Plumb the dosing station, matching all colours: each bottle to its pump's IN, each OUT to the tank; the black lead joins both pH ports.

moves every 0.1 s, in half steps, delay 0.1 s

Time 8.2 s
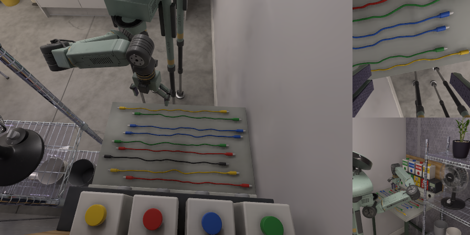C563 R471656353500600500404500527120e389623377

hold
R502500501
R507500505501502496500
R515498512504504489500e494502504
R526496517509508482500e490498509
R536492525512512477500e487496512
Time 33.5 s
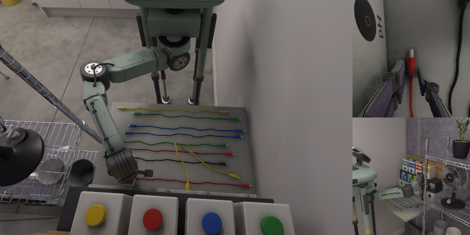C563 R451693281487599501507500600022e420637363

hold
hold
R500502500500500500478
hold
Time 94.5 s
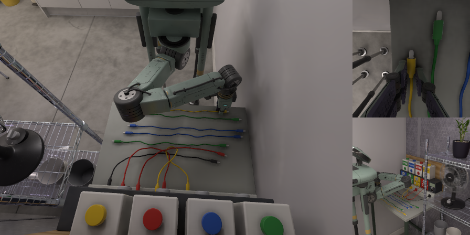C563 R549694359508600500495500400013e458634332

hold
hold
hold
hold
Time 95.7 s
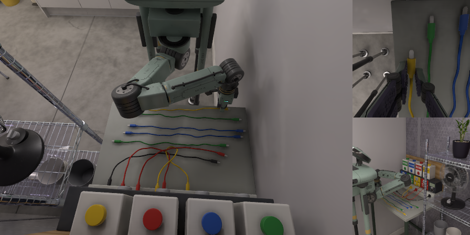C563 R549685359508600499491500400012e457630333

R481432476500530500500
R465422458500540500500
R453420439500546500500
R444428428500548502500e445474548
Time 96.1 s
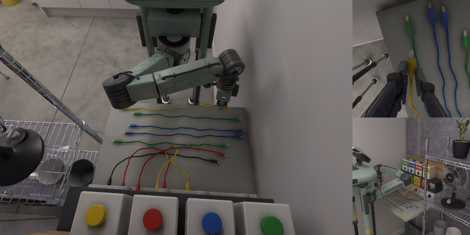C563 R543670352508600497466500406012e452624338

R439438422500548502500e449478548
R444458428500540502500e458488539
R451478435500534500500e467494532
R460492450498526500500
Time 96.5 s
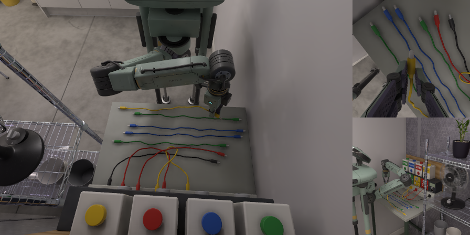C563 R531659336506600496438501421012e441620348

R469498459498522500500
R460498446500528502500
R446498430500536502500
R446500433498534500500
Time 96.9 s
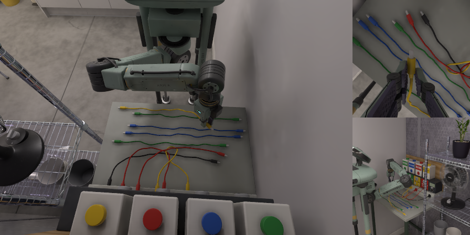C563 R521658323505600495421501439012e435621353

R454500445498528500500e484498518
R462498452498524500500e491494513
R467498455500522500500e495494509
R455498443500528500500e495496509
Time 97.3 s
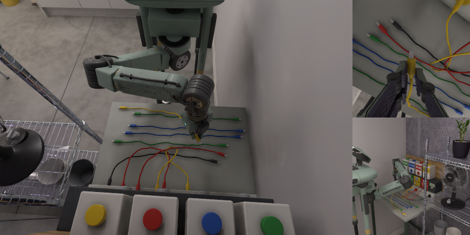C563 R513658313504600493412500453012e432621356

R444498430500536502500
R449500435498534502500
R460500448498528500500
R465500454498524500500
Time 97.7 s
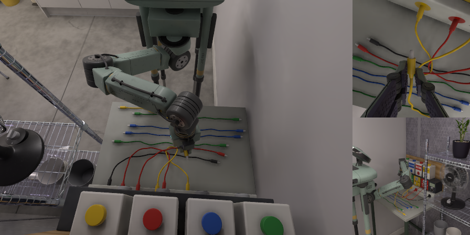C563 R502657299502600493403500477012e432620357

R466502449498524500500e506496497
R469510441500526500500e511496491
R471516435500530500500
R480520444498524500500
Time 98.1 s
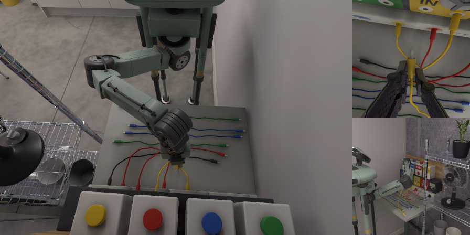C563 R495659288501600493400501494012e433620356

R494520460498514502500
R498520464498506502500
R500522464
R499516476
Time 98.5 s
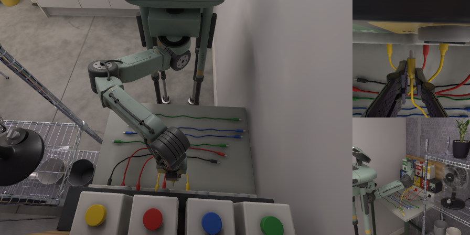C563 R493664278499600492400500504012e437623350

hold
R500498500
hold
R500500498
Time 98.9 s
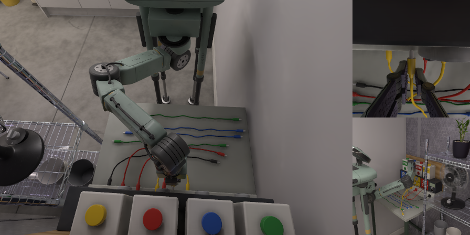C563 R493664277499600492400500504012e437623349

R501500490500502498500
R502500482
R502500480500502500500e513496491
R500500484e511494493
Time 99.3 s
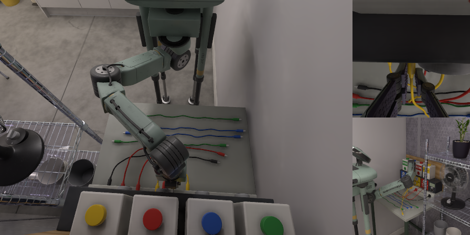C563 R494665274500600492400500505012e439623348

R498498486498500500500e508498495
R498500484496500500500e506502495
R498502478494500501500e506500495
R497502472492500501500
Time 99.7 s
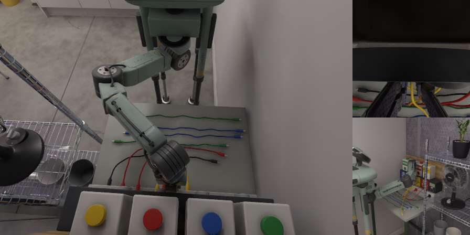C563 R493664272500600492400500505012e440623347

R497502470
R494504466492502499500
hold
R495502476
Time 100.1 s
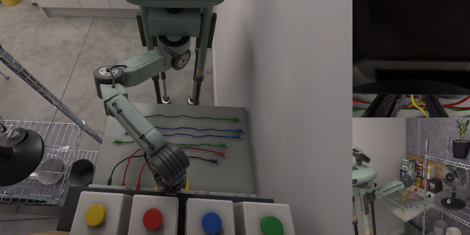C563 R493664270500600492400500504012e441624346

R499500490496500500500
R500500502500500500500
R500498504
hold
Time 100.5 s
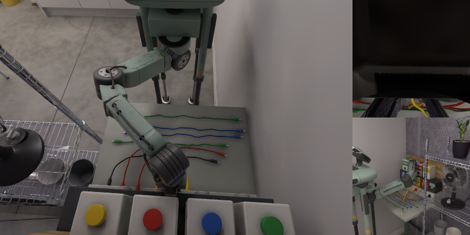C563 R493664270500600492400500504012e441624346

hold
R500498500
hold
hold
hold
R500500500
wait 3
R500500500500500500510
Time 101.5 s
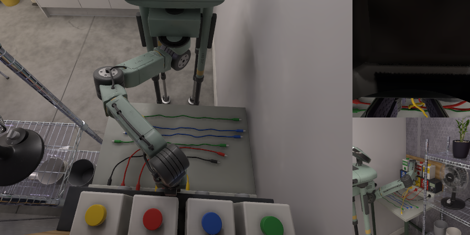C563 R493664270500600492400500504012e441624346

hold
hold
hold
R501496506500502500500
